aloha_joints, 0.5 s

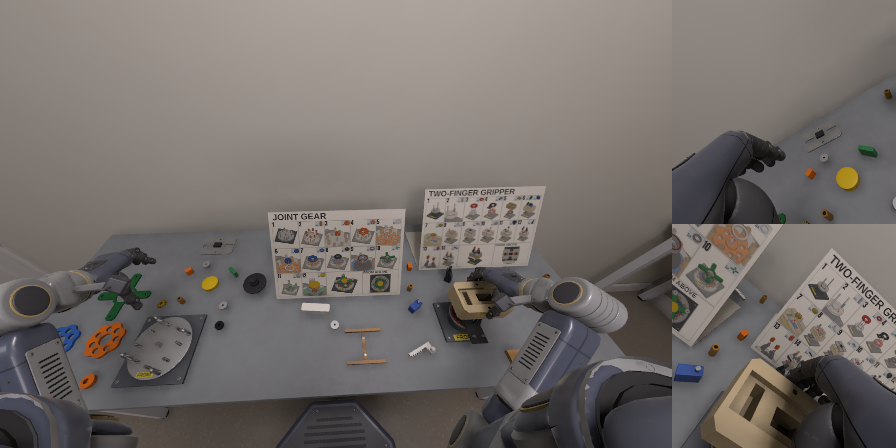R joints 74 11 -26 115 32 -96 -36, 366 -401 167, 0 -1 -100, 100 2 0, 78, tips 16 2 124, 21 94 125, 5 95 126, -12 95 122, -27 93 108. L joints 92 32 -50 116 43 -86 -10, 406 438 252, 17 3 -98, -97 -17 -17, 95, tips 15 9 124, 21 -101 126, 4 -102 125, -13 -103 122, -28 -102 104. Torso joints 664. Base. Head -3 46. Camera 113 -4 726, 69 -3 -72, -5 -100 0
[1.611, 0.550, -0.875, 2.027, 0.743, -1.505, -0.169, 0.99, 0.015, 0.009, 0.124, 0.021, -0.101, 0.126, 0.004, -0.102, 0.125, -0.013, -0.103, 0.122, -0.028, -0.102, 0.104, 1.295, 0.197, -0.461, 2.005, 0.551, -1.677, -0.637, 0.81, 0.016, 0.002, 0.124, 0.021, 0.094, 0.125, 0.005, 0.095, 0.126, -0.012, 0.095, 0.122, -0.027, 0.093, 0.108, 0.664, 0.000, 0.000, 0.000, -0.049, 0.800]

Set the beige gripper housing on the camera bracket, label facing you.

[1.611, 0.550, -0.875, 2.027, 0.743, -1.505, -0.170, 0.99, 0.015, 0.009, 0.124, 0.021, -0.102, 0.126, 0.004, -0.103, 0.126, -0.012, -0.103, 0.122, -0.028, -0.102, 0.104, 1.304, 0.091, -0.449, 1.933, 0.512, -1.551, -0.753, 0.66, 0.015, 0.034, 0.122, 0.021, 0.077, 0.126, 0.005, 0.087, 0.125, -0.013, 0.090, 0.122, -0.027, 0.091, 0.108, 0.664, 0.000, 0.000, 0.000, -0.049, 0.800]
